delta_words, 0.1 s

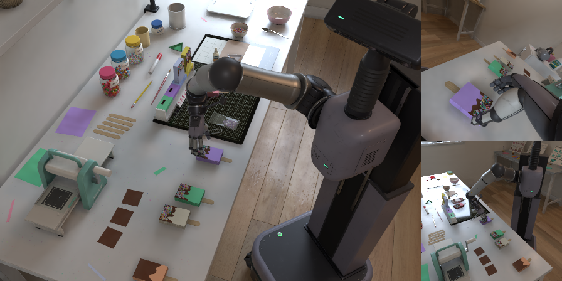R -26 1067 911, 24 97 -8, -30 0 -95, 68, tips 13 -1 105, 18 80 105, 3 80 105, -10 80 102. Base. Camera 1122, 0 75 66, 100 1 0

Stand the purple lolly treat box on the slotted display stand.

R right 8 down 30 near 3 tipaway 0 open 1t500500500i500500501m500500500r500500500 B500500500
